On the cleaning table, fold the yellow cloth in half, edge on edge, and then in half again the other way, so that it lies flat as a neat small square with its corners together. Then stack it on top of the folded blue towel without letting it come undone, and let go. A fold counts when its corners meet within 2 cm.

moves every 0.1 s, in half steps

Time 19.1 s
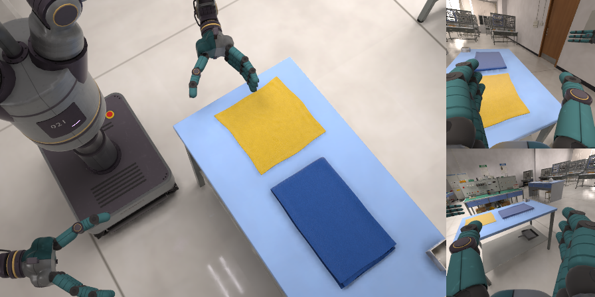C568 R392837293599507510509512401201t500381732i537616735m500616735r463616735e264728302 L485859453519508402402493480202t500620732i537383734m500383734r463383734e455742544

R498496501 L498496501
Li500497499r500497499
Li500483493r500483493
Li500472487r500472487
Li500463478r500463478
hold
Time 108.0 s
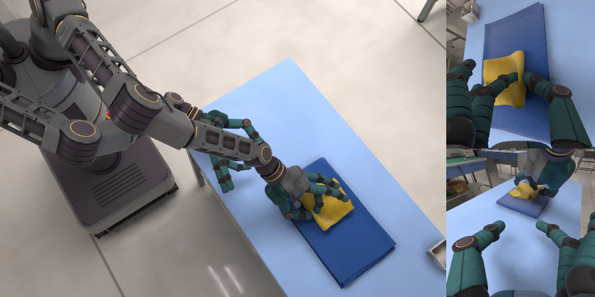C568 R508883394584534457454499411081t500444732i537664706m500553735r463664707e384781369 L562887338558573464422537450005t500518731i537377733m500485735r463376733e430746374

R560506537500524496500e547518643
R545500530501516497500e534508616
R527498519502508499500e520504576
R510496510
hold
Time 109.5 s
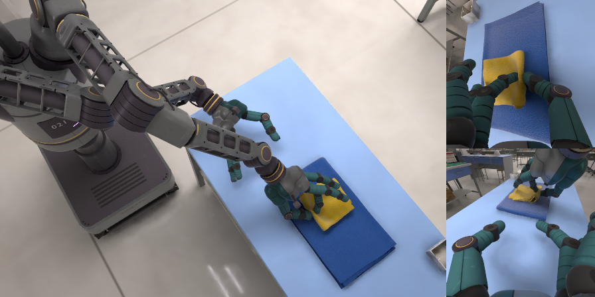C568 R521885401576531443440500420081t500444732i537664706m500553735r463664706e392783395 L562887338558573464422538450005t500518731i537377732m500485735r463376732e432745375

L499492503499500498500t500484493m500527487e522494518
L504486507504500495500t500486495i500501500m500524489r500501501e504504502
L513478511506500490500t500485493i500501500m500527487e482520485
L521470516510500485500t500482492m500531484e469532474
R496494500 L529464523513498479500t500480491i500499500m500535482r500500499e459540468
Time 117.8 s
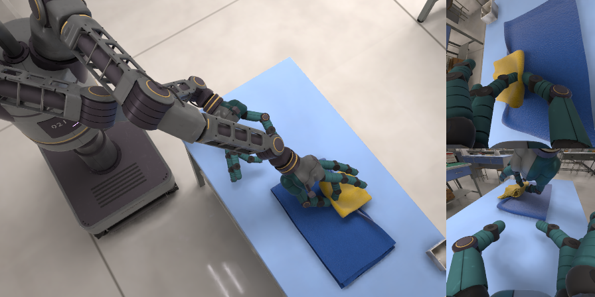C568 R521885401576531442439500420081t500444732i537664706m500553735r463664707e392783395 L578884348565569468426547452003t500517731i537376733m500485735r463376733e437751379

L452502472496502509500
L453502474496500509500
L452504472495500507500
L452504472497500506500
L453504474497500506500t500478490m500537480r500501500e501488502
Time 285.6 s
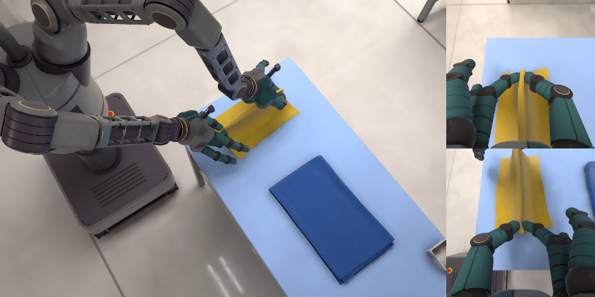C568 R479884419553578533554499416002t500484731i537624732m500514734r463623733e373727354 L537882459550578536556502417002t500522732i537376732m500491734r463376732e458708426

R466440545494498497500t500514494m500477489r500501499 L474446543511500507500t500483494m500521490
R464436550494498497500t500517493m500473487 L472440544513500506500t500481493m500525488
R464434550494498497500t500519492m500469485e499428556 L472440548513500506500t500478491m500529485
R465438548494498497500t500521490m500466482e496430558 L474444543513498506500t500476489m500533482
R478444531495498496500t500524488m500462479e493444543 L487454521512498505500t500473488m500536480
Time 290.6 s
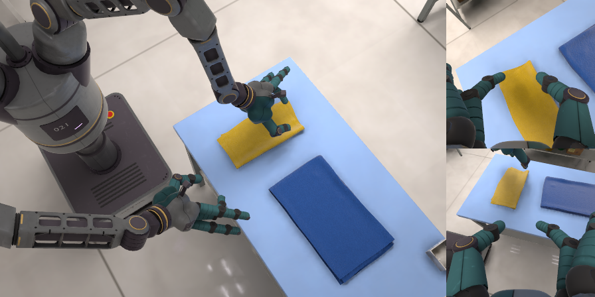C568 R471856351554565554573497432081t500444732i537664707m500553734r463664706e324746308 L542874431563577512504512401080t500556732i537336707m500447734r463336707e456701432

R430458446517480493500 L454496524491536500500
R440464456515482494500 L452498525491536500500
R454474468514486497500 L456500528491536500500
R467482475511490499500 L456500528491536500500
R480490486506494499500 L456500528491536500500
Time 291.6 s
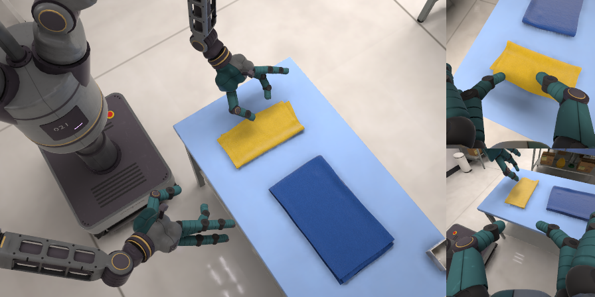C568 R456847339548554569582500443081t500444732i537664707m500553734r463664706e313755303 L517875442555574461439503421080t500556732i537336707m500447734r463336707e462700482

L459500528493536500500
L461500529493536500500
L464500525493532500500
L469498522493526500500
L478498515495520499500
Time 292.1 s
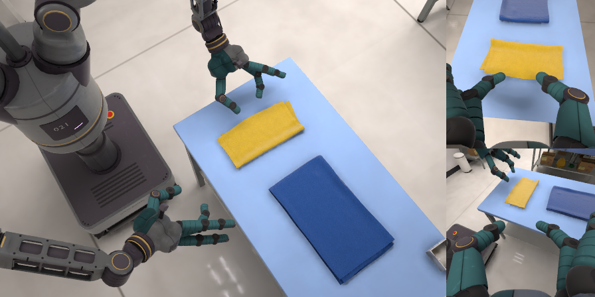C568 R456848339548554569582500443081t500444732i537664707m500553734r463664706e314755303 L506875448542571444419501441080t500556732i537336707m500447734r463336707e461702498

L484498512497516499500
L491498508
hold
hold
R499502514498504501500t500502500m500498500 L505498504t500498500m500502500
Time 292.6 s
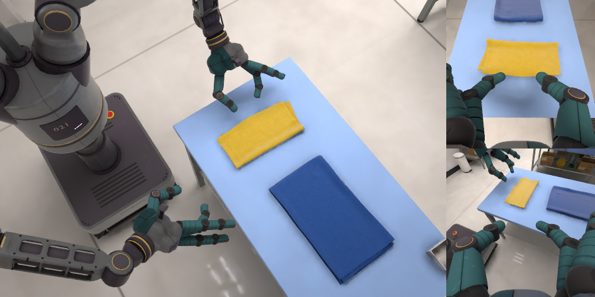C568 R456848339548555569582500443081t500444732i537664707m500553734r463664706e314755303 L505876449539571441416500446080t500556732i537336707m500447734r463336707e461703501

R499510531497506502500t500508500m500493500 L510500506501500502500t500492500m500508500
R502518552495508503500t500512500m500488500 L514504508t500488500m500512500
R503526563492510507500t500512500m500488500 L518504511503500501500t500488500m500512500
R505534578491514508500t500512500m500488500 L521506513503500501500t500488500m500512500
R507538588489516509500t500512500m500489500 L525506516504498502500t500488500m500512500
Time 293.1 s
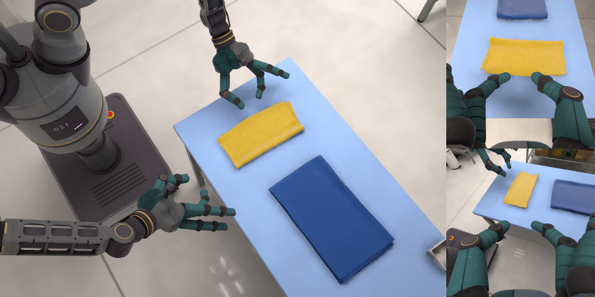C568 R458856355551561561576501435051t500459732i537664707m500538734r463664706e314749304 L510878451537572442416499446050t500541732i537336707m500462734r463336707e462705501

R510544594489516509500t500501500m500499500 L529508518504498502500t500497499m500504499r500501500
R514544593489514509500t500508498i500497503m500490497r500496504 L534510520505500501500t500489497i500506505m500516495r500505505
R516548592489514509500t500503500i500500499m500498500r500499500 L537512520505500501500t500496500i500499500m500503500r500499499
R519546590490514510500t500505500i500500499m500497501 L540512521505498501500t500497501r500498499
R521548589490514510500t500499500i500502498m500502501r500501499 L538512522505498501500t500500501i500498498m500500501r500499499
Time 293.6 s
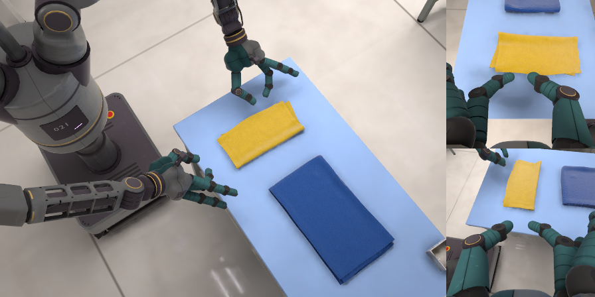C568 R463869377553569549567501425038t500465732i537663708m500532734r463659711e330738312 L519882456535575444416499446033t500533731i537337707m500472733r463337707e464708500

R524550586492514509500t500510497i500496504m500485495r500502498 L536510519505498501500t500489496i500507506m500518494r500506505
R527552584492514509500t500502500i500501500m500498500r500506494 L532508516505498501500t500498500i500500501m500503500r500501500
R528550581492514509500t500505499i500497502m500493498r500503497 L527506515505498501500t500492498i500505505m500509498r500506505
R526544573491512508500t500512497i500494505m500484495r500499500 L522504515t500505502i500496496m500489504r500495496
R521538562491510505500t500498501i500502498m500504502r500504496 L519504512504498500500r500496497
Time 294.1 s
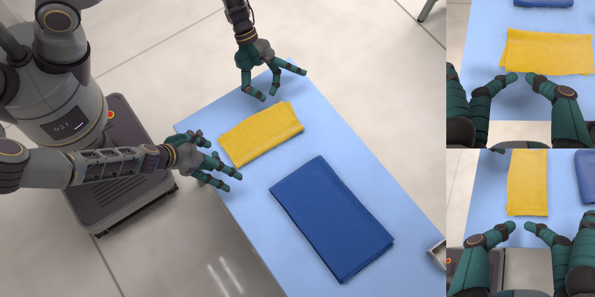C568 R471885400552577537556502417013t500475729i537655715m500517730r463654716e356734331 L528886461533578447416498445023t500529730i537340711m500477733r463338709e466711499

R516526544493508504500i500504496r500508493 L512502509
R511518531496506505500r500514488 L510500506i500496497m500496501
R504506516i500506494 Li500496497
Ri500508493r500505495 Li500496496
Li500495495
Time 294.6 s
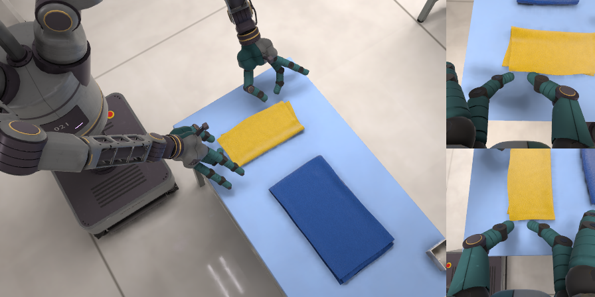C568 R473889405552579533553501415033t500468731i537658712m500529735r463663707e366733342 L531887462534579448417499445033t500532731i537340710m500471734r463336707e466712498

Ri500504496 Li500496496
Ri500506495r500504496 L498496501
R498496501
R505500504t500494500i500506494m500505500 L500500496t500505500m500494500
R514508508i500505495 L505506485
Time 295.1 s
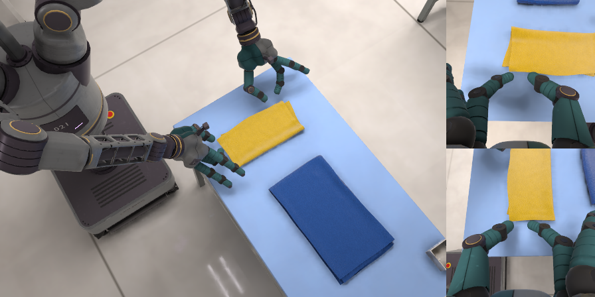C568 R474889406552579533553501415035t500467732i537661710m500530735r463661710e366733342 L531887462534579448417499444035t500533732i537336707m500470735r463336707e466713498

R525518511r500506495 L511516475
R532524512499498498500i500504496m500502500 L516524468
R528528512r500503497 L514528469
R518528511 L507528480
R507524505i500504496 L502524492502500499500
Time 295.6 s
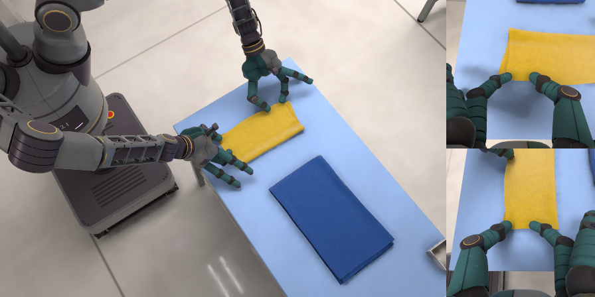C568 R481897409551579534554501416044t500462732i537658712m500535735r463664706e371741346 L535895454533579448417499445044t500537732i537336707m500465735r463336707e470720495

R501522502i500504496 L498522497
R498516501i500504496 L499514498
R497512502500500500500i500504496
Ri500504496m500502501 Lt500501501
Rt500500501i500504497
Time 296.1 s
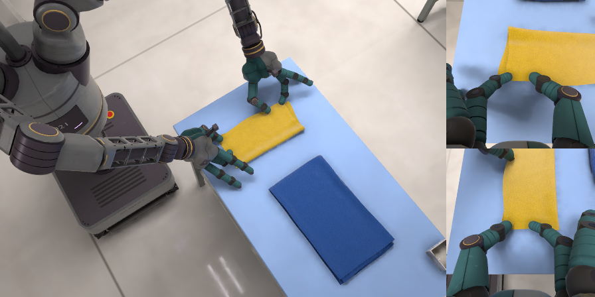C568 R482899409552578534554500416043t500462731i537654715m500533733r463664706e372744346 L535897454533578448416499445043t500537731i537336707m500466734r463336707e471723494

Rt500501500i500509492m500499500r500499501 L496508500
R497510499t500508498i500507494m500488497r500494506 Lt500496501m500504501
R499510498t500517495i500500499m500475492r500490508 L493508500
R498510497t500526491i500494504m500464486r500490508 L492506498t500496500
R499508494t500523492i500492506m500470488r500490508 L491506496t500495500m500505500
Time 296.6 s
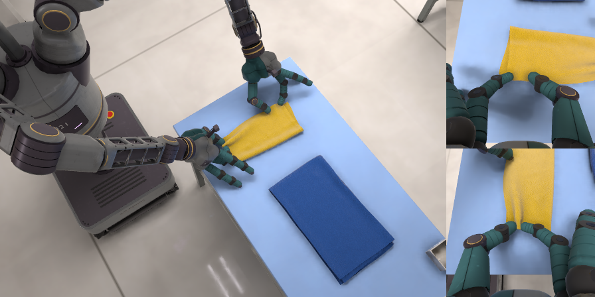C568 R482899408552578534554500416007t500476727i537651718m500511726r463658712e372745346 L535896453533578448417499445037t500534732i537336707m500469735r463336707e471722494

R500506496t500519494i500494504m500479492r500490508 L491508496t500495500m500505500
R500506496i500498501r500490508 L491508496t500495500m500505500
R500506496t500518494i500500499m500482493r500490508 L492506498t500496500m500504500
R500506496t500519493i500503498m500480492r500490507 L492506498t500496500m500504500
R500508496t500520492r500490507 L491506496t500496500m500504500
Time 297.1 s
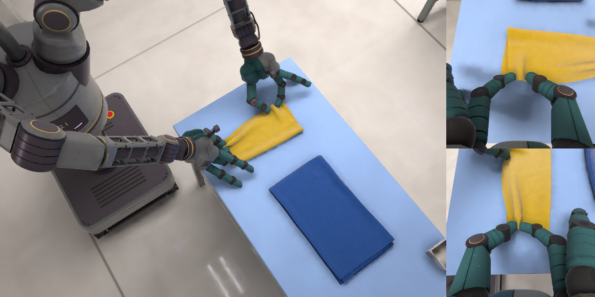C568 R483899406553579531553498415001t500478729i537637728m500508727r463651718e373744347 L533897452533578448417499445023t500527731i537336707m500476734r463336707e471722494

R500508496m500479491r500491507 L491506496m500504501
R500508496t500521492m500478490r500489507 L491506496t500497501m500504501
R500510496i500504497r500489507 L492506498t500497501m500504500
R501510497t500522491r500490507 L492506498t500497501m500505500
R499510498m500477489r500489507 L492506498t500497501m500505500
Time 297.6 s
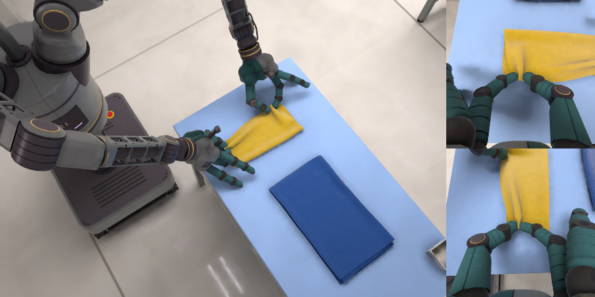C568 R484899405553579530553497415001t500479730i537636728m500508728r463646722e373743348 L532897451534578448417499445010t500521731i537336707m500482734r463336707e471722494

R499510498t500522491m500476489r500490506 L492506498t500497501
Ri500506496r500494503 Lt500497501m500505500
Rr500493504 Lt500496500m500505500
Rt500523490m500475488r500490506 Lt500499500m500502499
R497508502r500489506 L498504501t500490496i500504504m500516493r500504504
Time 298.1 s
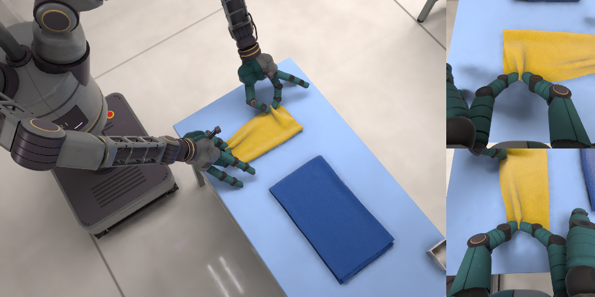C568 R484899404553579530553497415001t500479730i537637728m500508728r463643723e373743348 L531896451533578448417499445005t500518732i537336707m500484735r463336707e471721494

R498502504 L498498501t500480491i500510508m500531485r500509507
R496494505r500489506 L498488501t500473487i500510508m500540478r500510508
R494482506r500489506 L499476498i500510508m500538479r500510508
R495474503r500489506 L499468498i500510507r500510507
R496468498m500474488r500490505 L498464497t500478490i500511507m500533484r500510507
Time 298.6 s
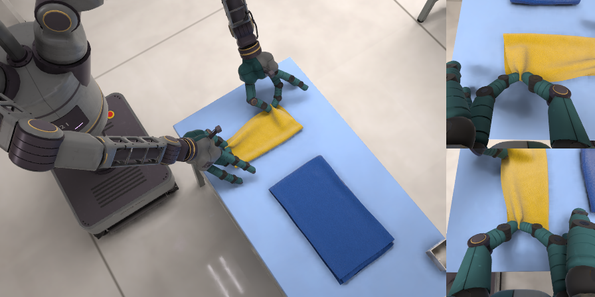C568 R484895405552579532554499416001t500479730i537637728m500508728r463631729e372741347 L531892451533579449417499445002t500517731i537352719m500487734r463351719e470718493

R500466496t500521491i500505497m500477490r500492503 L500466496i500511507m500533483r500511507
R500468496t500517494i500503498m500484494r500492503 L501470495t500476489i500511507m500535482r500511507
R501478497t500512495i500501499m500491497r500491504 L501480497i500511506m500536481r500511506
Rt500510496i500500499m500493498r500495502 L500488500t500475488i500511506m500537480r500511506
Rt500511496i500499500r500499500 Li500510505r500510505
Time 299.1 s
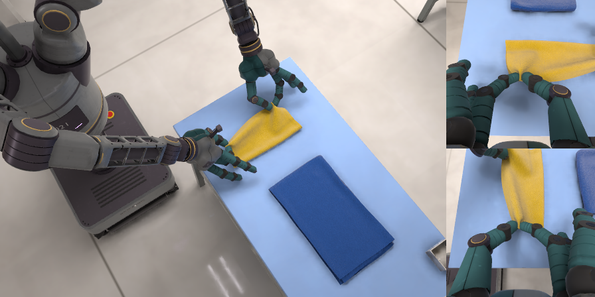C568 R485890404551579534554501416002t500479731i537638727m500509729r463620734e370737346 L532887450533579449417499445002t500517731i537367728m500487734r463366728e468713493

Ri500496502r500503499 Li500509504m500538480r500510505
Ri500493503
Ri500494503r500503499
Ri500495502
R499494498i500494502 L500492496
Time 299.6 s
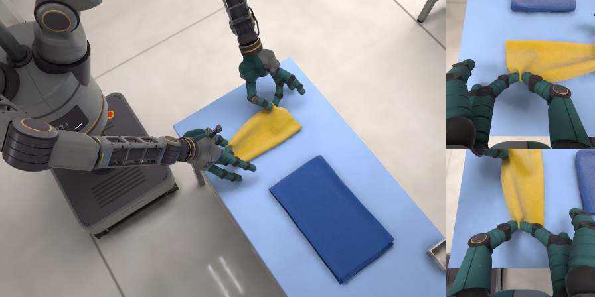C568 R485890404552579534554501416002t500479732i537630730m500509730r463623733e370737346 L532887450533579448417499445002t500517731i537376732m500487734r463375732e468713493

R501490495 L506482490
R506484490i500495502 L511474482
R508480486 L514470476
R508480486 L515468473
R508480486 L516468475
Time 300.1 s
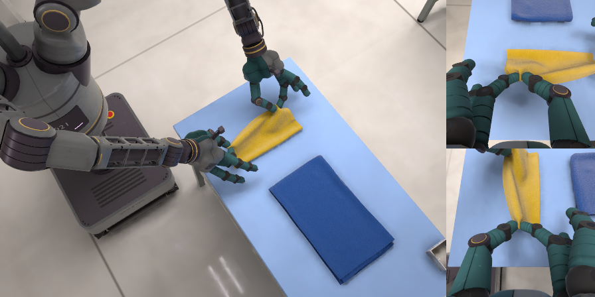C568 R487887400551579534554501416002t500479732i537624732m500509730r463624732e370736345 L536881444533579448417499445002t500517731i537376732m500487734r463376732e466709490

R510478485 L515468478
R511478487 L516468475
R509480488 L515468478
R507482489 L514472480
R503486494 L508478486
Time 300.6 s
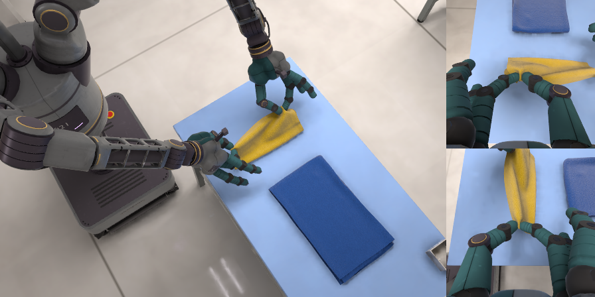C568 R490882397551579534554501416002t500479732i537624732m500509730r463624732e369733346 L540874438533579448417499445002t500517731i537376732m500487734r463376732e464704486

R499492498 L502488492
hold
hold
L497496502
hold
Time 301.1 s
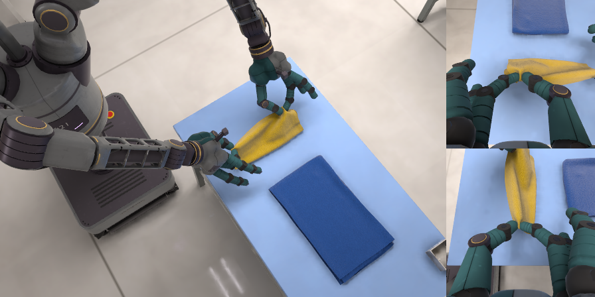C568 R491882397552579534554501416002t500479732i537624732m500509730r463624732e369733345 L541874438533579448417499445002t500517731i537376732m500487734r463376732e464704486

hold
hold
L497496502
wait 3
R499488498t500510496m500494499 L500486496t500476489m500535482r500501500
R501478495t500507497m500498500 L502474492t500481492i500502501m500528487r500503501
R503470494t500505498m500500501 L503468489t500486494i500503502m500521491r500503501
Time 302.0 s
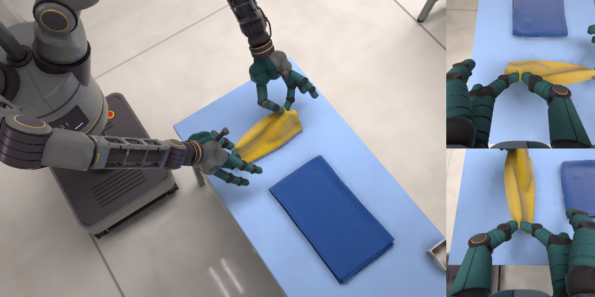C568 R491880396552579534554501416002t500479731i537624732m500510731r463624732e368732345 L541872437533579448417499445002t500517731i537376732m500487734r463377733e464702486

R501470495t500504499m500501502r500501500 L505466488t500490496m500515494
R501470495t500503499i500504498m500502501r500505498 L505468488t500492497i500501500m500512495r500499500
R503470494i500509496m500502501r500509495 L506468487t500494498i500499499m500510496
R504470495t500502500i500513493r500513493 L505468488t500495498m500508497
R502470496i500513493r500513493 L505466488i500497499m500507497r500498499
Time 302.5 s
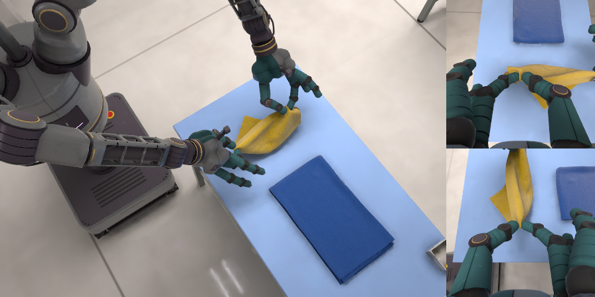C568 R492873395552579534554501416005t500480731i537632728m500514733r463632728e367727346 L543864434533579448417499445004t500518732i537378733m500486734r463377733e461697483

R501468495i500511494r500510494 L505468488t500496499i500495498m500506498r500496498
R501468495m500499500r500507496 L506468490i500492497r500493496
R501472495i500505497 L506468490i500491496m500506498r500491496
R502476496r500503499 L504472491i500491495r500491495
R501482497r500501499 L500482493i500492495m500505498r500492496
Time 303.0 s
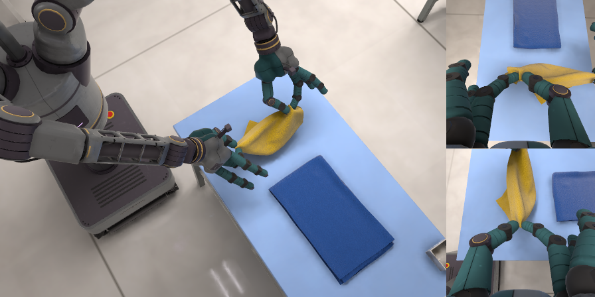C568 R494867393552579534554501416005t500481732i537644722m500514733r463644722e366722347 L545857431533579448417499445004t500518732i537367728m500485735r463367728e458692481

Rm500498500 Lt500496499i500493496r500493496
Li500494497r500494497
Li500495497r500495497
Rt500502499r500501500 Lr500496498
Li500497498r500497498
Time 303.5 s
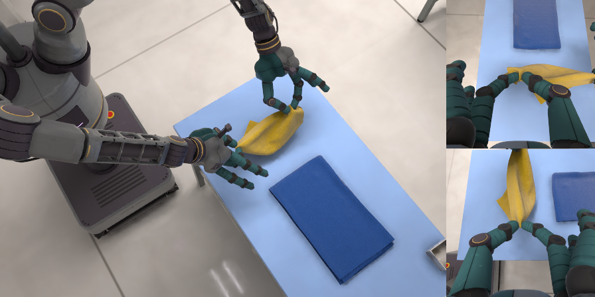C568 R494866393552579534554501416004t500481731i537645721m500514734r463645721e366722347 L545856430533579448417499445004t500518732i537358723m500485735r463357723e458692481

R497496499
Lr500499499
hold
Li500499499r500499499
Lt500497499i500498499r500498499
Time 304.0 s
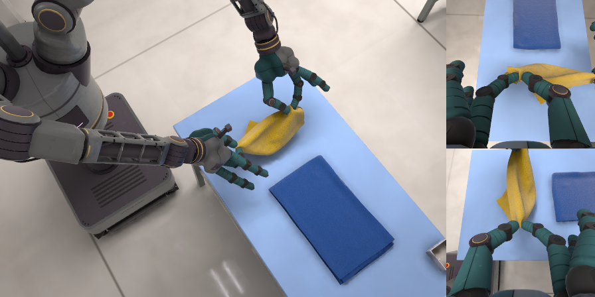C568 R494866393552579534554501416004t500481731i537645721m500514734r463645721e366722347 L545856430533579448417499445004t500518732i537356722m500485735r463356722e458692481

L497492502i500496498m500504499r500497498
L497488502t500498499i500495497r500495497
L497486499i500495497r500495496
L497488499i500495496m500504499r500494496
Li500495496r500495496
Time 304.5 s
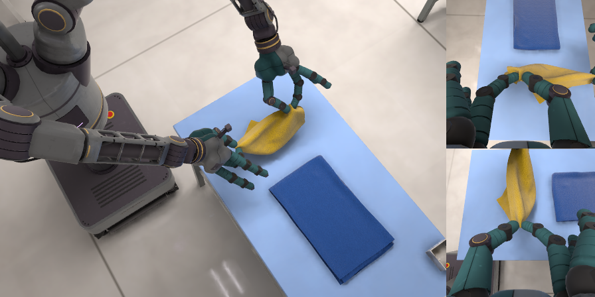C568 R494866393552579534554501416004t500481731i537645721m500514734r463645721e366722347 L545854430533579448417499445005t500518732i537349717m500485735r463348717e457691481

L497494502i500496497m500503499r500495497
Li500496497r500496497
Li500497498
Li500498498
R497490502 L496492500r500498499
R495478503 L495480503499500498500i500499499
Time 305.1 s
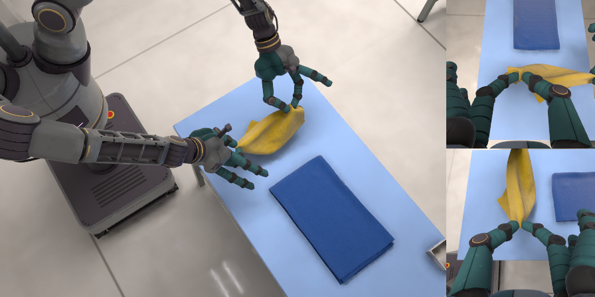C568 R494866393552579534554501416004t500481731i537645721m500514734r463645721e366722347 L545854430533579448417499445005t500518732i537344713m500485735r463343713e457691481

R492464507501500497500 L492464507496500498500r500499499
R490450510 L490450510495500496500i500499499r500498498e485482518
R489442509501498497500 L491444512494500494500
R492438509502498496500 L491442512493500495500
R492442509 L490444510494502497500i500499500
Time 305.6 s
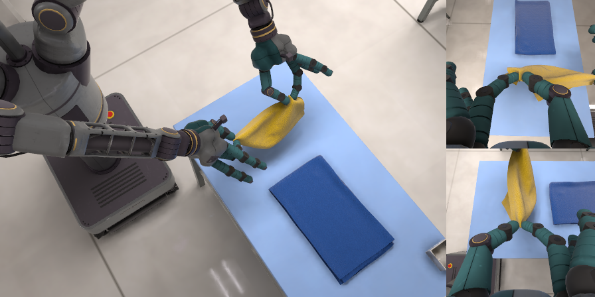C568 R492852395554577535554500416004t500481731i537645721m500514734r463645721e361713347 L543841433537575445417500444005t500518732i537343712m500485735r463344714e450683485

R492442509503498498500 L492444509494502497500i500499500
R493438511502498496500 L493442511494502497500
R490440510 L491442512494502497500
R490444510502498499500 L490446510494502497500
R491454508503498498500 L492456509494502497500
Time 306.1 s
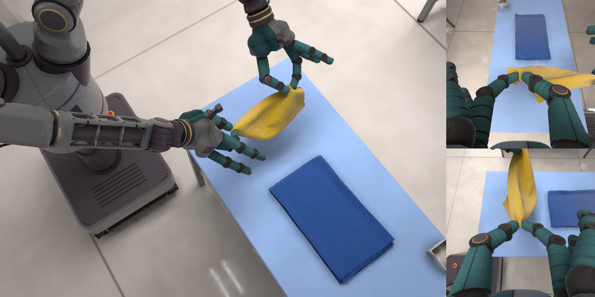C568 R490837398555575536555500416004t500481731i537645721m500514734r463645721e355703347 L541827436539571441416501445005t500518732i537342712m500485735r463344714e442675488

R494468506 L494468506
R498482501 L496484500497500499500
hold
hold
hold
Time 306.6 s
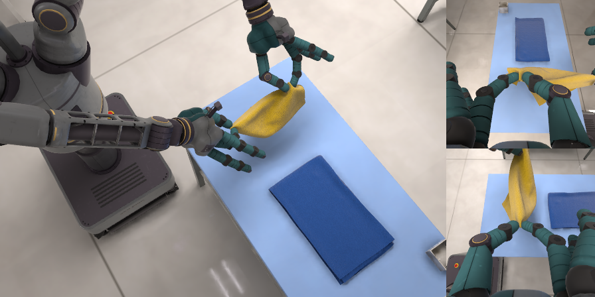C568 R490835398555575537555500417004t500481731i537645721m500514734r463645721e354701347 L541824436539570440416500445005t500518732i537342712m500485735r463344714e440674489

L497494502
R496496500499500498500
hold
hold
hold
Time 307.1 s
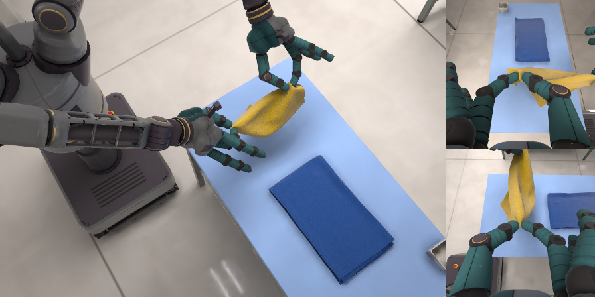C568 R490835398556574537555500417004t500481731i537645721m500514734r463645721e353701347 L541824436539570440416500446005t500518732i537342712m500485735r463344714e440674489

hold
hold
hold
hold
hold
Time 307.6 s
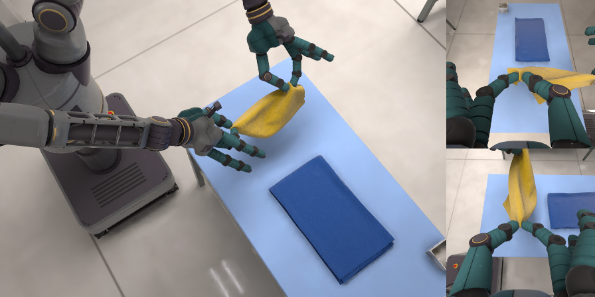C568 R490835398556574537555500417004t500481731i537645721m500514734r463645721e353701347 L541824436539570440416500446005t500518732i537342712m500485735r463344714e440674489

hold
hold
hold
hold
hold
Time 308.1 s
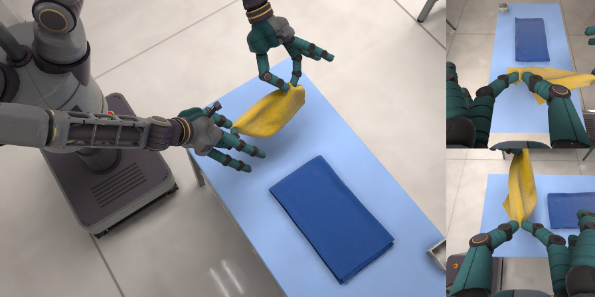C568 R490835398556574537555500417004t500481731i537645721m500514734r463645721e353701347 L541824436539570440416500446005t500518732i537342712m500485735r463344714e440674489

hold
hold
hold
hold
hold
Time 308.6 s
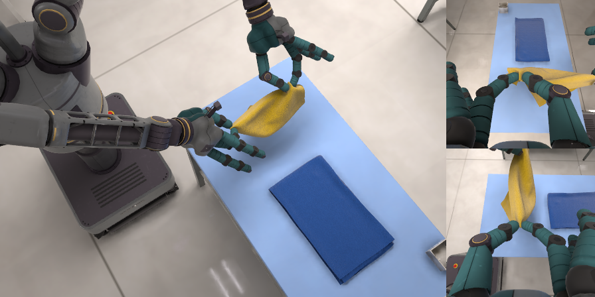C568 R490835398556574537555500417004t500481731i537645721m500514734r463645721e353701347 L541824436539570440416500446005t500518732i537342712m500485735r463344714e440674489

hold
hold
hold
hold
hold
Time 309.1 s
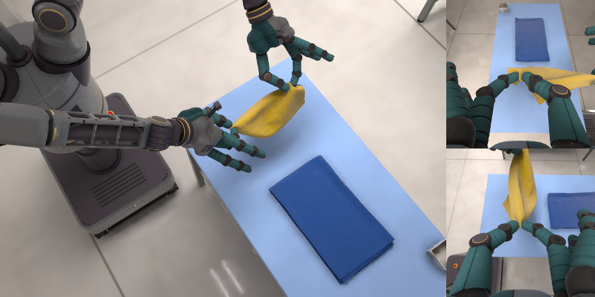C568 R490835398556574537555500417004t500481731i537645721m500514734r463645721e353701347 L541824436539570440416500446005t500518732i537342712m500485735r463344714e440674489

R497490502t500503499i500499501m500496499r500498501
R497486502t500504499i500494504m500495498r500494504
R499480503i500490506r500491505
R499476503i500491505m500495498r500491505
R501480502i500492504r500492504
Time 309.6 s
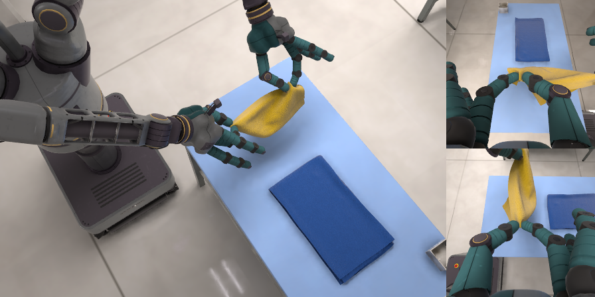C568 R491831399556574537555500417003t500482731i537635727m500513734r463636727e353699348 L541824436539570440416500446005t500518732i537342712m500485735r463344714e440674489

R498490501i500494503r500493504
Ri500495503
Rr500496502
Ri500498501
L496496500
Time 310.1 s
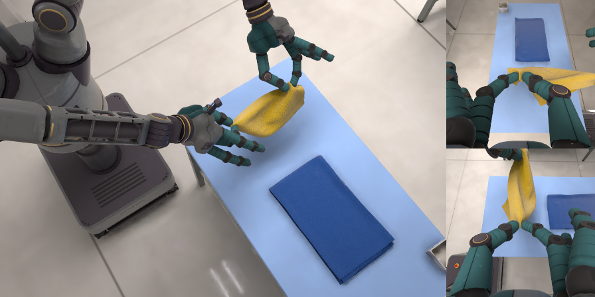C568 R491831399556574537555500417003t500482731i537629730m500513734r463629730e353699348 L541824436539570440416500446005t500518732i537342712m500485735r463344714e440674489

R500484504502500499500i500499500 L490504503496500498500
R505468509502500496500e498502497 L484512504494500497500
R511450512502500496500e496496500 L475522509490500494500
R513440515502500496500 L470530512486500492500
R517434518503500494500 L464536514484500488500
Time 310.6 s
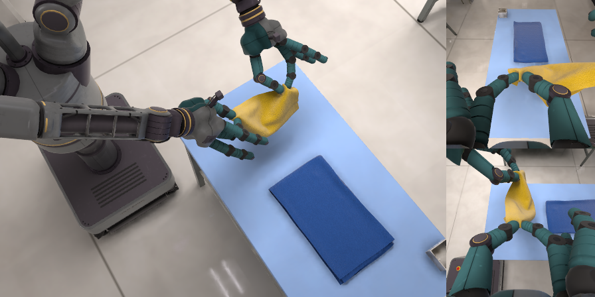C568 R494820402558572538555500417003t500482731i537629730m500513734r463629730e351696348 L537830438542563435416500446005t500518732i537342712m500485735r463344714e444678492

R520432519503500494500t500505498i500499501m500493497r500499501 L461538513481500488500
R522432518503500494500i500498501m500494498r500498501 L457538509480500489500
R523434519503498494500 L455536505481500490500
R523434519503498494500t500504499i500498501m500495498r500498501 L453534502480500489500
R523432517506500494500i500500499r500500499 L451532498480500489500
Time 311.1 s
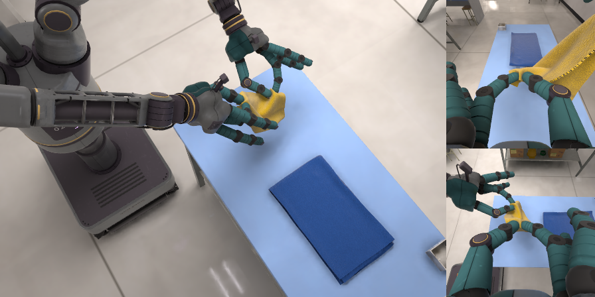C568 R501803406561568540555500417003t500482731i537626731m500513734r463627731e349691351 L526840439549546426416501446005t500518732i537342712m500485735r463344714e453691499

R523434519506500494500 L452528497480500489500e540574537
R523438519503500494500i500501499m500494498r500501499 L455522494481502490500
R518448515501500495500i500500501 L462516494484502493500
R513460511502500496500i500501500 L471512494488500495500
R506474503502500496500 L482504497492500498500
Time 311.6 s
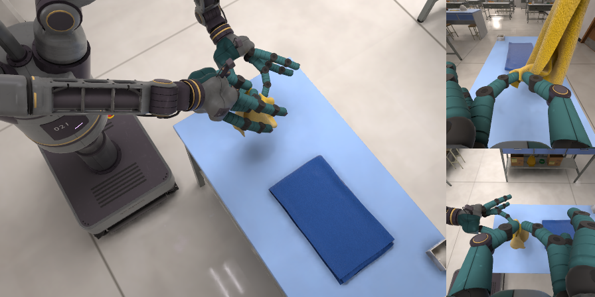C568 R507790411563565542555500417002t500482732i537627731m500513734r463627730e349688355 L517845437552531421416501445005t500518732i537342712m500485735r463344714e461706506

Rr500501500
R496494500i500501500 L496498500
Rt500506498i500500501m500493497r500499501
Ri500498501m500492497r500498501
Rt500508497m500489496r500497501 Lt500498499i500500499m500502499r500494494
